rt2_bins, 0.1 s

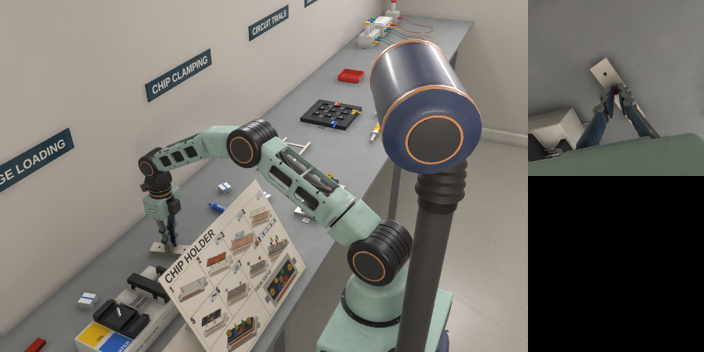R 670 -56 39, -1 0 -100, 1 -100 0, 11. Base. Camera -165 788 1011, 43 -72 -55, -87 -49 -4

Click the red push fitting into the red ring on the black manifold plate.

0 128 127 142 128 128 128 255 128 128 128
